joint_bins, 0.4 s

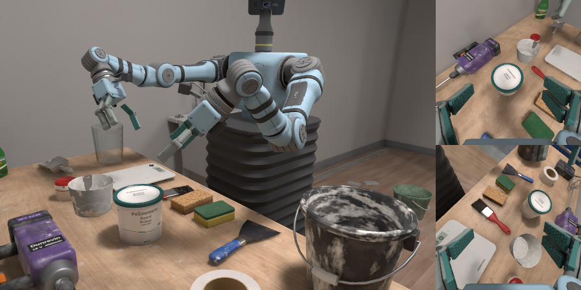R joints 82 -4 27 38 -108 72, 546 -36 217, -9 59 -80, 84 48 26, 120. L joints 54 23 81 -126 102 -34, 570 231 218, 48 -52 -71, -74 -68 0, 120. Torso joints 376. Camera 946 841 435, -62 -73 -28, -76 65 1

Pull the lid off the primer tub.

129 128 126 128 129 127 255 128 128 128 128 128 128 255 99
